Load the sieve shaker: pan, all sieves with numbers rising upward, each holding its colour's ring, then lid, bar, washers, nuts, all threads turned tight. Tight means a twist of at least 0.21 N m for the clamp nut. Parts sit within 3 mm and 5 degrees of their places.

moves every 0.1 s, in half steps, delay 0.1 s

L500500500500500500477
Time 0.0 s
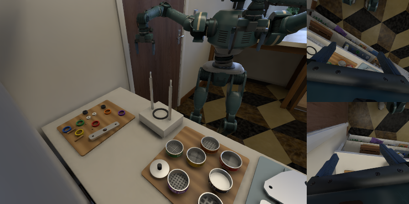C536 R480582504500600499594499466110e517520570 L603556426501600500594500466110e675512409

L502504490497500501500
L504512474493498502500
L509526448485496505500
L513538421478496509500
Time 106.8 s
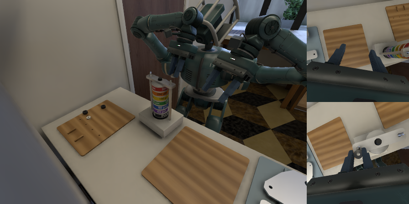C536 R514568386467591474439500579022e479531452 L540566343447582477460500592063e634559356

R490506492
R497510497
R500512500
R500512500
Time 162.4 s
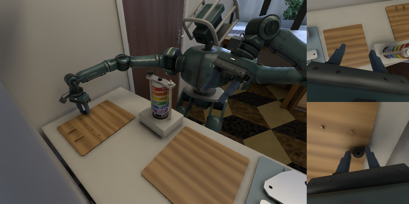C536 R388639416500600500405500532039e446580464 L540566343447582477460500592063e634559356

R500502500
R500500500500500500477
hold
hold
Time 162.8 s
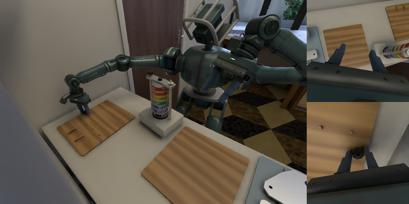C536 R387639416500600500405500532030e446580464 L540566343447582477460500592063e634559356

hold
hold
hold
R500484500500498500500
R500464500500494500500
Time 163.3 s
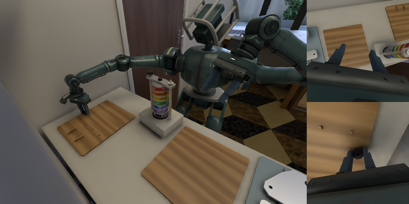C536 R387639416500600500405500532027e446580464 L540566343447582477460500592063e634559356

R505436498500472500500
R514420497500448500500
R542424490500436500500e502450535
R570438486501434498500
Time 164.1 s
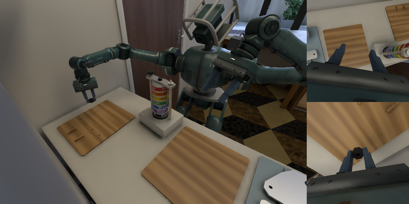C536 R408613412499600500410500455027e446566476 L540566343447582477460499592063e633559356

R596450478499430497500
R596448478501430498500e509474505
R596448478501432498500e511470498
R598448479501432498500
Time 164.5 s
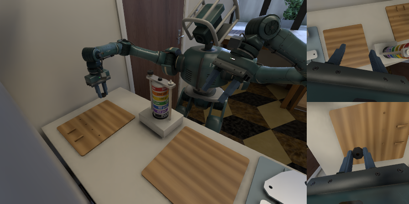C536 R429602408500600500445500417027e447562480 L540565343447582477460500592063e633559356

R598448479500430500500
R596448478500430500500
R596448478499430497500
R593450480501432498500
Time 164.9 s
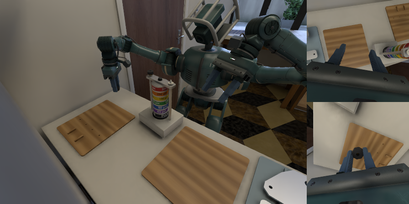C536 R450591403500600500494500400027e450556477 L540566343447582477460500592063e633559356

R593450480501430498500e523468468
R595448480500430500500e526466465
R595448480500432500500e527468461
R595450480501430498500e534462461
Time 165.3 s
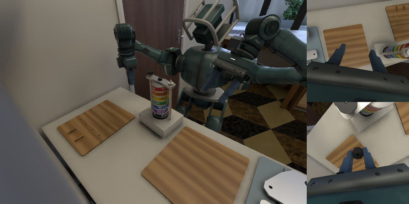C536 R471579399500600500545500411027e455550470 L540566343447582477460500592063e633559356

R595450476501430498500e543456461
R593454473498432499500e546460458
R594464467498430499500e551462455
R590474459500430500500e554470448
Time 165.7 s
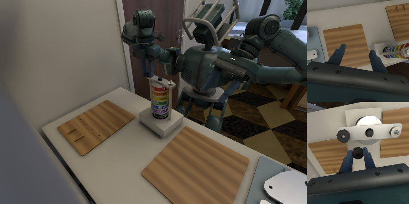C536 R491569394500600501584500446027e463541461 L540566343447582477460500592063e634559356

R587486450500432500500e554486435
R581498445500436500500e551498434
R559504456498452499500
R538502472498468499500
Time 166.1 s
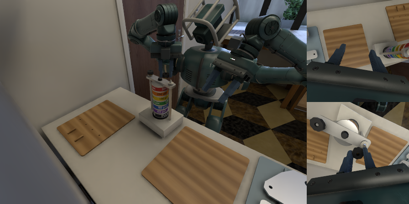C536 R510567383500600501600500492027e475537448 L540566343447582477460500592063e633559356

R518502486498484499500
hold
R500500500500500500500
hold
R499500502
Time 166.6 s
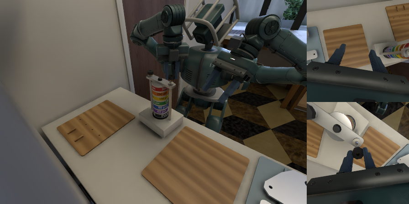C536 R513567381500600500600500503027e479538443 L540566343447582477460500592063e634559356

R499502508
R499502515
R500502517
R501504515
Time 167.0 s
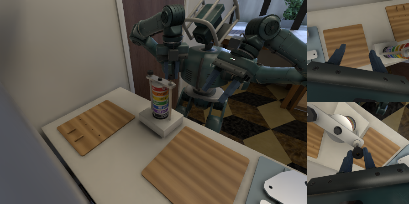C536 R513568382500600501600500503027e477538444 L540566343447582477460500592063e634559356

R501506509502500501500
R499508504
R500514500
R500518500
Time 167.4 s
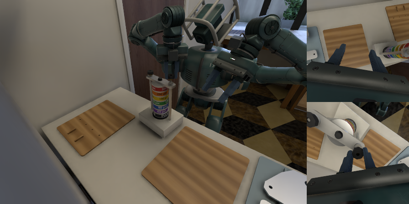C536 R513569385500600501600500503027e476538446 L540566343447582477460499592063e634559356

R500518500
R500512500
R500506500
hold
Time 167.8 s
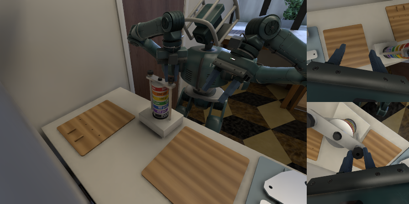C536 R513572385500600501600500503027e475539446 L540566343447582477460500592063e634559356

hold
R500504500500544500500e507488511
R502504501500586500500
R502504501499602502500
R502504501499604502500e515476516
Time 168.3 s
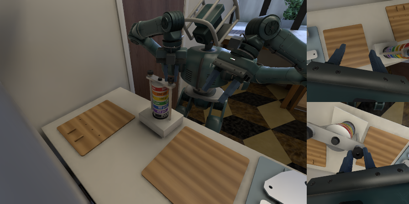C536 R513572385500600501596500472027e476537447 L540566343447582477460500592063e634559356

R502504501500604500500
R502504501500604500500e521474517
R502504501502604501500
R502504501502606501500
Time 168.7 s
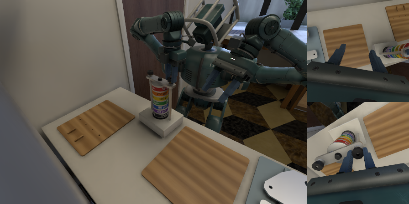C536 R513572385500600501549501413027e479532451 L540566343447582477460500592063e633559356

R502504501500606500500e526474516
R502504501502604501500
R502504501502604501500
R502502501500604500500
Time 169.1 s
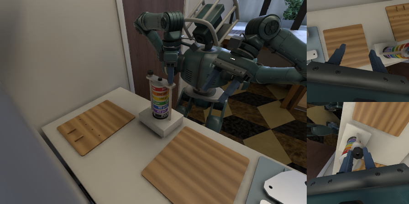C536 R513572385500600501474501403027e485527454 L540566343447582477460500592063e633559356

R502502501502604501500e515488506
R502502501502604501500e506496500
R502502501500606500500e502498501
R502502501502606501500e504498500
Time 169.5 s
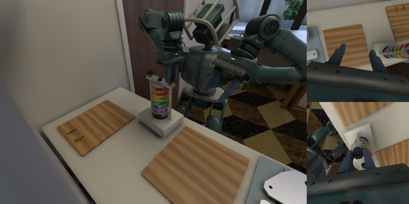C536 R513572385500600500414500449027e488524455 L540566343447582477460500592063e634559356

R502502501502604501500e503500499
R502502501500604500500e498502499
R502502501500604500500e496502499
R502502501502602501500e501500498
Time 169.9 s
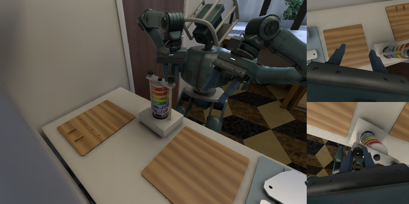C536 R513573385499600500403499525027e488524456 L540566343447582477460499592063e634559356

R502502501500604500500e501500498
R502502501500604500500e498502499
R502502501502604501500e503498499
R502502501500604500500e504498500
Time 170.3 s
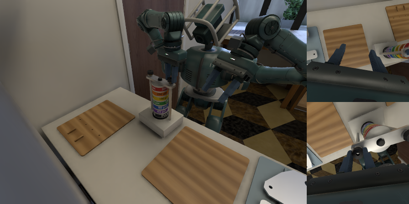C536 R513573385499600500448499586027e488524455 L540566343447582477460500592063e634559356

R502502501500604500500e500500500
R502502501502604501500e499502497
R502502501500604500500
R502502501500596500500e517490506
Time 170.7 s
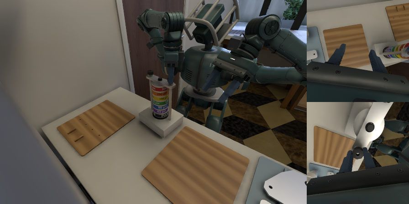C536 R513573385499600501523500597027e488524455 L540566343447582477460500592063e634559356

R502502501502560501500
R502502501500522500500
hold
hold
